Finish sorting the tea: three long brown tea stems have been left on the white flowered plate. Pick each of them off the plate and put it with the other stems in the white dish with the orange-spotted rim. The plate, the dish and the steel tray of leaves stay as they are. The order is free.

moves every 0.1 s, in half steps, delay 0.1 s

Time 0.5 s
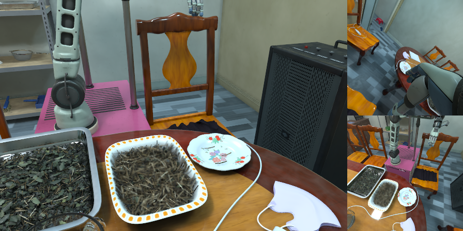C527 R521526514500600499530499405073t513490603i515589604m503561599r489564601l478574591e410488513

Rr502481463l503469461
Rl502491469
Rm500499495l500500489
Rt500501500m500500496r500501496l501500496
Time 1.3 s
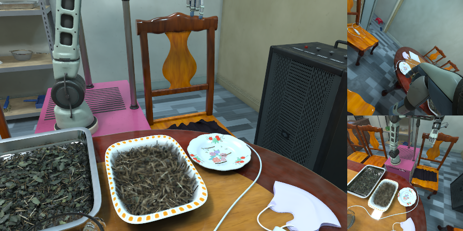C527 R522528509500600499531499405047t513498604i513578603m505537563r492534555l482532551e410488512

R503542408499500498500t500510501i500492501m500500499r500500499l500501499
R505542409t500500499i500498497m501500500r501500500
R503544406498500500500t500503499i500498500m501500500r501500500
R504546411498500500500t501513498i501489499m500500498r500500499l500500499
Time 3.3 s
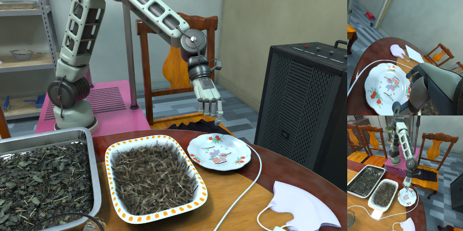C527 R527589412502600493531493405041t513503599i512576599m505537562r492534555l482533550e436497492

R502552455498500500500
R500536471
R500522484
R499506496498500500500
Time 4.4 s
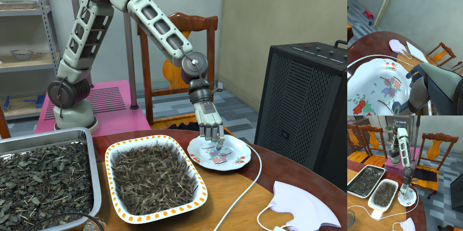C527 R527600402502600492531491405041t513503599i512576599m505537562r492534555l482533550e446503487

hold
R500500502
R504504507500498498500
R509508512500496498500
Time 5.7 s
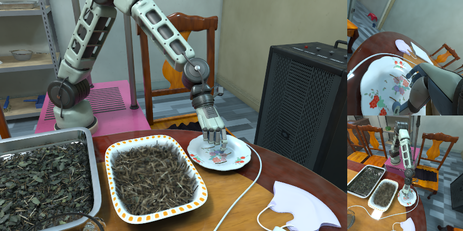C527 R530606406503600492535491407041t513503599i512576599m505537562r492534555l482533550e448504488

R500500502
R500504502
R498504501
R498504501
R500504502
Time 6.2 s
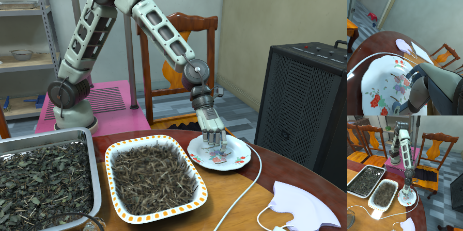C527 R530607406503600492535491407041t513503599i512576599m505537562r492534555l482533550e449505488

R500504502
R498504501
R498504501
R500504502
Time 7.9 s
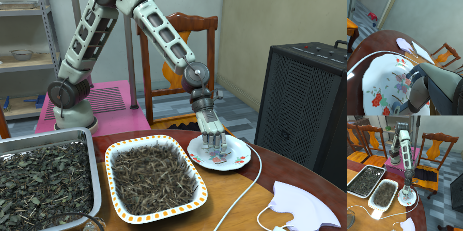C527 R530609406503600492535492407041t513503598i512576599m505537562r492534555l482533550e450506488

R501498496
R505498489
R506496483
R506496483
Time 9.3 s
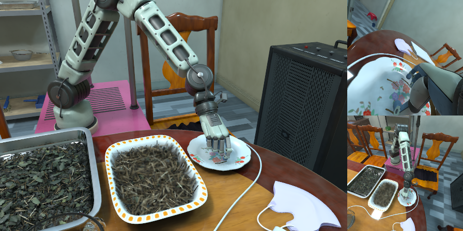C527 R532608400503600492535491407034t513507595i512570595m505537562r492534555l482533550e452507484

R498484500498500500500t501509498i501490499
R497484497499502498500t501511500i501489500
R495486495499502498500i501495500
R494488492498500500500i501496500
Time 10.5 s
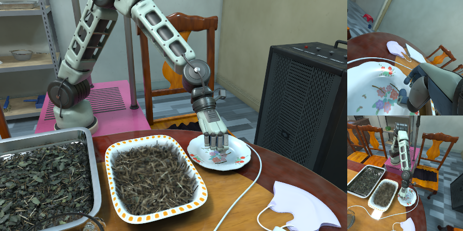C527 R530603394505599488533487406006t514526590i515552592m505536562r492534556l483533550e450506484

R497496497
hold
hold
R498498501
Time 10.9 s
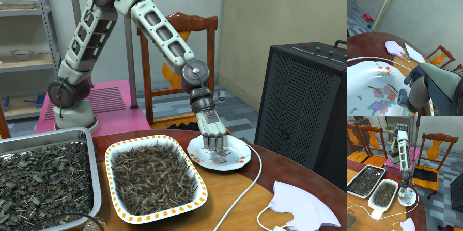C527 R529603393505599487533486407006t514526590i515553592m505536562r492534556l483533550e450506484

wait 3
R506506501
R512516501
R514524501
R512526501
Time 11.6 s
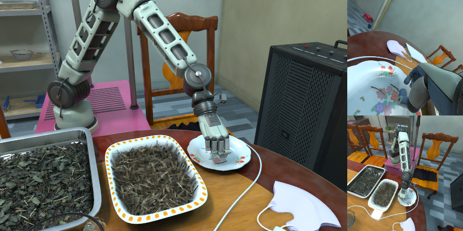C527 R531606393505599487533486407006t514526590i515553592m505536562r492534556l483533550e453509483

R508522502
R503514503
R500506502
hold
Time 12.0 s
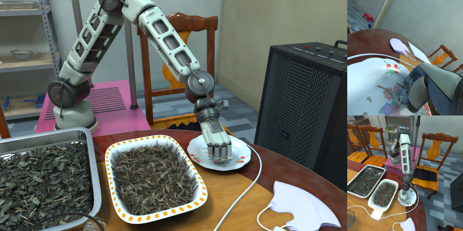C527 R533611393505599487533486407006t514526590i515553592m505536562r492534556l483533550e457511484

hold
hold
hold
hold
R498496500
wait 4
R498500501
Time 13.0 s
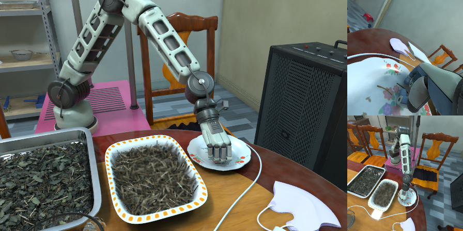C527 R532611393505599487533486407006t514526590i515553592m505536562r492534556l483533550e456511483

hold
R500500502
R500500502
hold
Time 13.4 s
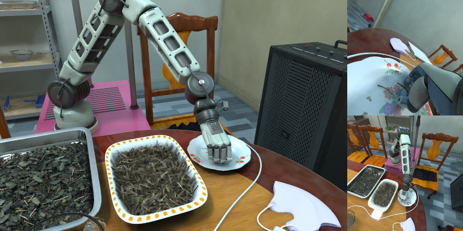C527 R533611393505599487533486407006t514526590i515553592m505536562r492534556l483533550e457511483

R498500501
hold
R498500501
hold
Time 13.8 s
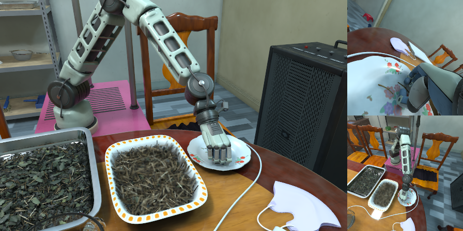C527 R532612393505599487533486407006t514526590i515553592m505536562r492534556l483533550e457511484

hold
hold
hold
hold
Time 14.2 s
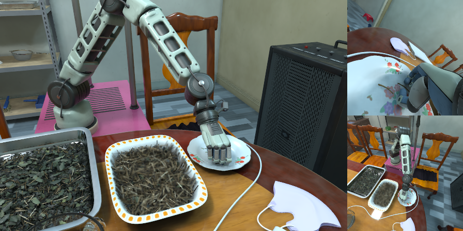C527 R532612393505599487533486407006t514526590i515553592m505536562r492534556l483533550e457511484

Rt501504501i501496500
Rt500505500i500495500
Ri500495500
Rt500503500i501495500
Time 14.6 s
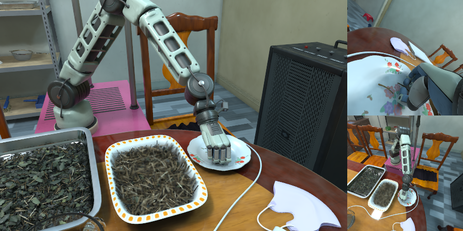C527 R532612393505599487533486407000t515530590i515549592m505536562r492534556l483533550e457511484

R500498500i501495499
Rt500502500i501495499
Rt500503500
Rt500503500
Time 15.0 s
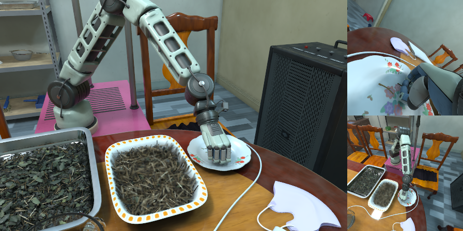C527 R532612393505599487533486407000t514532590i516544592m505536562r492534556l483533550e457511484

Rt500500499
Rt501502498i501496498m500500498r500500498l500500499
Rt501503498i501496497m500500497l500500498
Ri500496497r500500497
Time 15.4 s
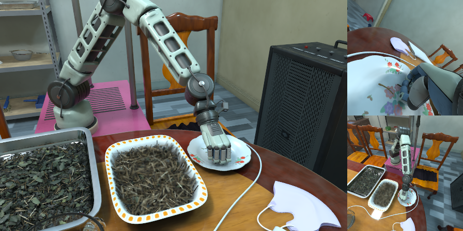C527 R532612393505599487533486407000t515532590i517543592m505536561r492534555l482533549e457511483

Ri500496498m500500497l501500498
Rr500500498l501500498
R498490501m500500497r500500498
R498484501r500500498l500500498
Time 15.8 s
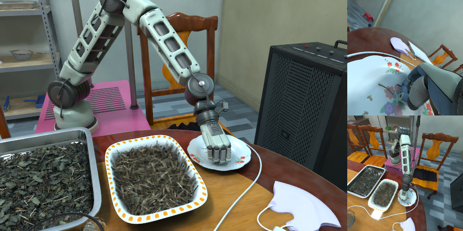C527 R532612393505599487533486407000t515532590i516543592m505536558r492533552l483533547e457511484

R500480502
R500478502t501505498m500501498r500501498
R500472502
R500468502
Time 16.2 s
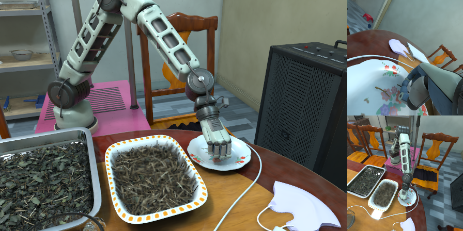C527 R532608393505599487533486407000t515532590i516543592m505537555r492534550l482533545e455510483

R500478502r500501499l500501499
hold
hold
R481476494
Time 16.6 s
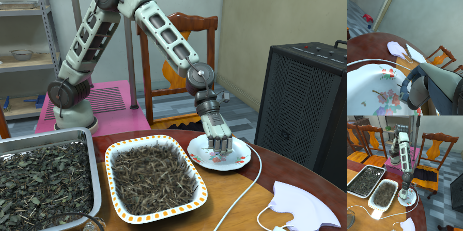C527 R533605393505599487533486407000t515532590i516543592m505537554r492535549l482534544e453508483

R462454487504502501500
R439444478506502501500
R419448469505502503500
R405464466505502503500
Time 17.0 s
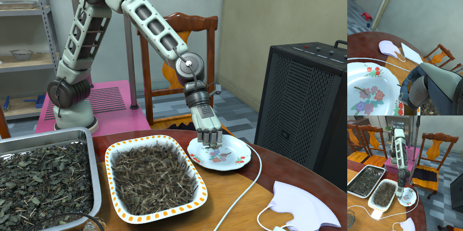C527 R520594388503599490532490406000t515532590i516543592m505537554r492535549l482534544e440502480

R403486465506502501500
R413510468506502501500
R426530473506502501500
R449544482
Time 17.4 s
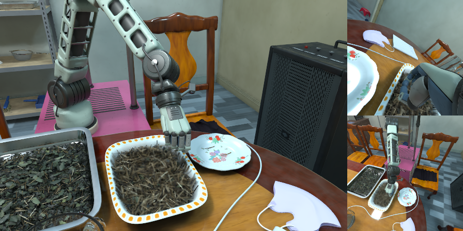C527 R503595381502600494531494405000t515532590i516543592m505537554r492535549l482534544e432499477

R469548491501500502500
R484544496501500502500
R490536498
R492526498
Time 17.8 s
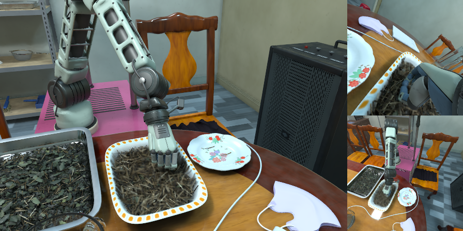C527 R496605379501600496531496405000t515532590i516543592m505537554r492535549l482534544e433500474

R490522500
R488518499
R486516497
R484512496
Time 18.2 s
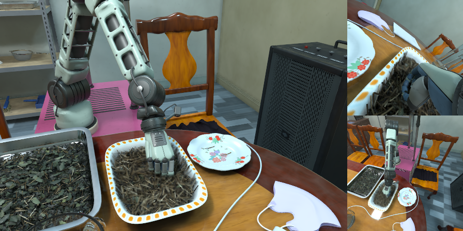C527 R494610379501600496531496405000t515532590i516543592m505537554r492535549l482534544e435502473

R482506496
R486504497
hold
hold
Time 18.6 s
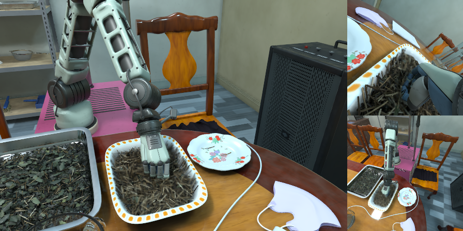C527 R492611378501600496531496405000t515532590i516543592m505537554r492535549l482534544e435502472

hold
hold
hold
hold
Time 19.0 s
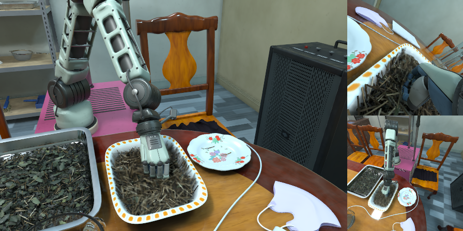C527 R492611377501600496531496405000t515532590i516543592m505537554r492535549l482534544e435502472

R500498502
hold
hold
hold
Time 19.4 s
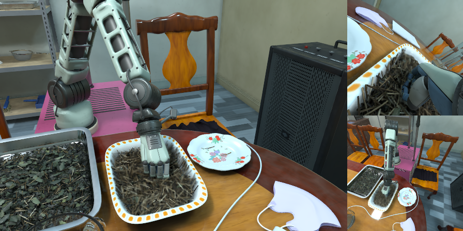C527 R492611378501600496531496405000t515532590i516543592m505537554r492535549l482534544e435502472

R500498502
hold
hold
hold
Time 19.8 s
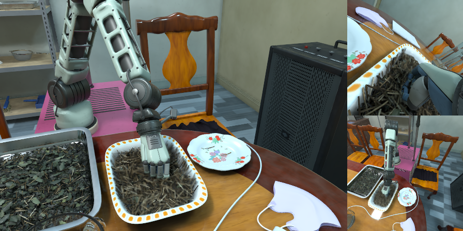C527 R492611378501600496531496405000t515532590i516543592m505537554r492535549l482534544e435502472

hold
Rt500504498l500501500
R498500501t500500499i500501498m500499503r500500502l500500501
Rt500495500i499507499m500499506r500499505l500499504
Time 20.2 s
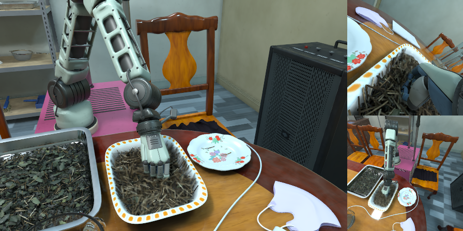C527 R492611378501600496531496405000t514532590i516543592m505537555r492535549l482534544e435502472

Rt500493501i498509500m500499507l500499503
Rt500493501i498509501m500500505
Rt500495501i499507501m500500503r500500502l500500501
Rt500496501i499505501l500500501
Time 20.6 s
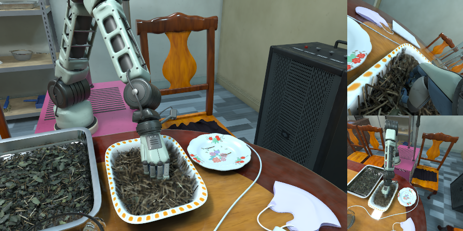C527 R492611378501600496531496405005t515527590i515552591m505536562r492534553l482533548e435502472

Rr500500502l500500502
hold
hold
Ri500499500
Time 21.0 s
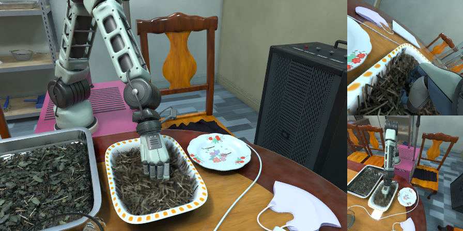C527 R492611378501600496531496405009t515524591i514556592m505536563r492534555l482533549e435502472

Rt500500501
Rt500501500
Ri500499500
Ri500498500
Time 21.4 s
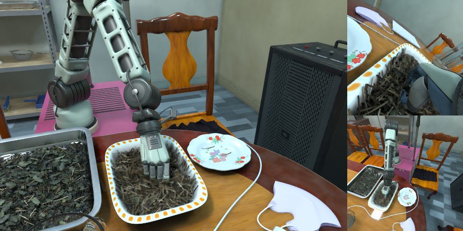C527 R492611378501600496531496405008t515525591i515555592m505536563r492534556l482533550e435502472

Rt500501500
hold
hold
hold
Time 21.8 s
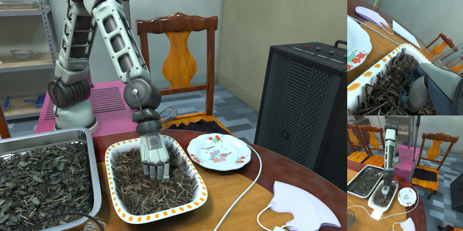C527 R492611378501600496531496405006t515526591i515553592m505536563r492534556l482533550e435502472

hold
hold
hold
hold
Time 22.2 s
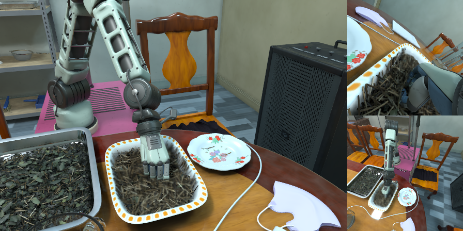C527 R492611378501600496531496405006t515526591i515553592m505536563r492534556l482533550e435502472

Rt500500499
R500496502t499496500i499504500
R503478505t498486500i498514499
R508456508498500500500t497478504i497523504
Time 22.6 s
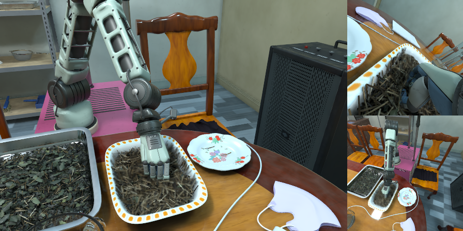C527 R492611378501600496531496405009t514524590i514555592m505536563r492534556l482533550e435502472

R521438517t499481507i499516507
R534430528499498498500i500509506
R547436537t500497503i500503503
R556452544498500500500t500499501
